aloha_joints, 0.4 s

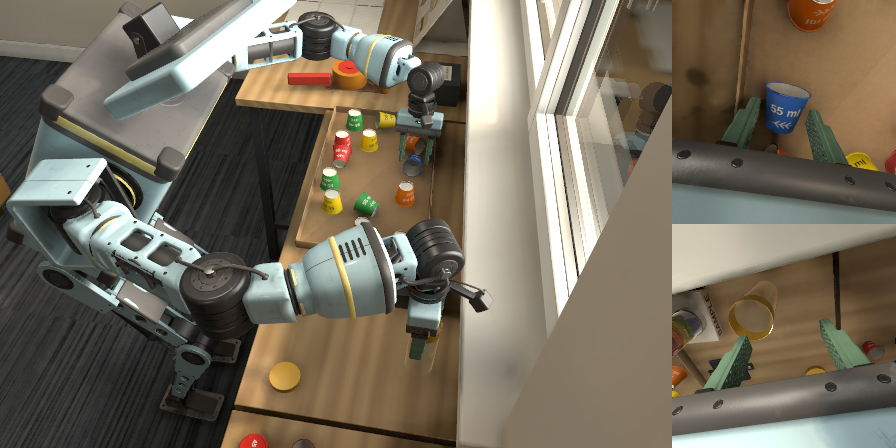R joints 132 32 -92 56 96 -97 24, 658 -301 173, -1 1 -100, 0 -100 -1, 78. L joints 117 45 -89 72 101 -80 -67, 616 301 42, -2 -26 -96, -100 4 0, 53. Torso joints 336. Base. Camera 614 -846 1002, -12 67 -73, 98 17 0
[2.034, 0.784, -1.552, 1.248, 1.770, -1.404, -1.176, 0.48, 2.302, 0.555, -1.608, 0.980, 1.673, -1.700, 0.425, 0.71, 0.336, 0.000, 0.000, 0.000]

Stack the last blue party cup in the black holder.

[2.004, 0.778, -1.551, 1.238, 1.757, -1.378, -1.187, 0.48, 2.302, 0.556, -1.608, 0.981, 1.673, -1.700, 0.426, 0.71, 0.336, 0.000, 0.000, 0.000]
